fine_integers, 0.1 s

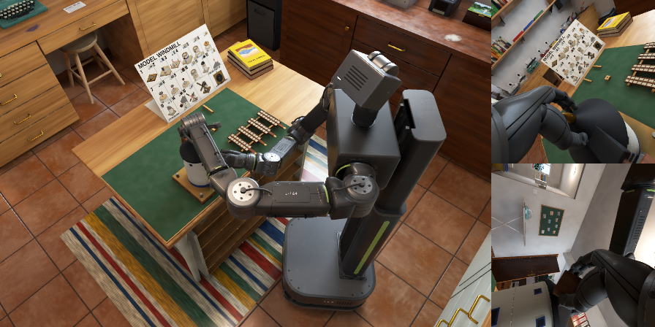R 508 -8 223, 90 -37 -24, 43 59 68, 33, tips 13 15 104, 20 61 105, 7 60 105, -9 36 47, -18 35 43. L 584 -71 251, 1 0 -100, -53 85 -1, 41, tips 12 -13 104, 20 -65 105, 5 -67 105, -8 -35 53, -18 -33 47. Base. Camera 290 759 1226, 8 -60 -80, -100 -9 -3
50823,-772,22281,10108,15210,2723,3297,1317,1521,10425,1953,6123,10542,681,6033,10480,-864,3598,4665,-1826,3528,4254,58393,-7063,25139,-8604,30177,-93,4107,1205,-1263,10395,1997,-6541,10503,495,-6719,10484,-828,-3451,5267,-1751,-3305,4749,0,0,0

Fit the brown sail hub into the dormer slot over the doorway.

50656,-614,22247,10102,15207,2723,1845,1584,3982,9677,1827,4790,10199,551,4903,10051,-875,3619,4636,-1769,3448,4329,58403,-7012,24390,-8581,30218,-20,2608,1290,-2286,10307,1987,-6216,10492,560,-6256,10414,-836,-3467,5253,-1721,-3303,4737,-17,7,3
